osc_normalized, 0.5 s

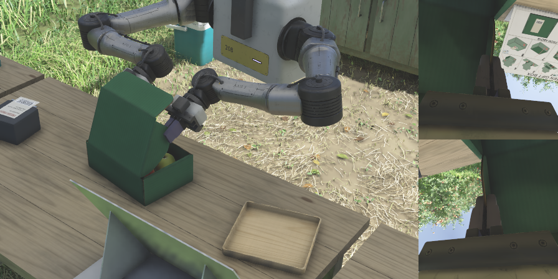R 549 -47 976, 87 -2 -48, 3 100 2, 3. L 543 176 975, 87 6 -48, -8 100 -2, 2. Base. Camera 1420 1267 1846, -58 -62 -54, -74 68 1

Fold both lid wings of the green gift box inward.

[-0.123, -0.005, -0.172, 0.022, -0.415, 0.005, 0.93, -0.118, -0.004, -0.181, 0.016, -0.420, -0.005, 0.93, 0.000, 0.000, 0.000]
